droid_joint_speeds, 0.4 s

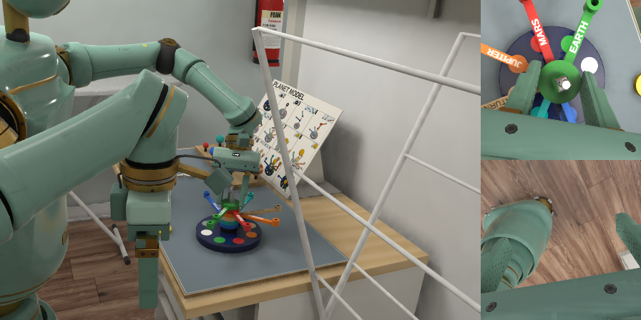R joints 139 88 -109 134 149 -128 93, 338 -367 245, 0 0 -100, 0 -100 0, 110. L joints 107 36 -114 91 142 -64 129, 511 105 106, -15 -48 -86, -95 30 0, 42. Torso joints 254. Base. Camera 353 -890 601, 16 92 -36, 99 -15 7

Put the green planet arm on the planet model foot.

[0.00, 0.00, 0.00, 0.00, 0.00, 0.00, 0.00, 0.00, -0.01, 0.00, 0.00, -0.01, 0.00, 0.00, -0.01, 0.49, 0.000, 0.000, 0.000, 0.000]
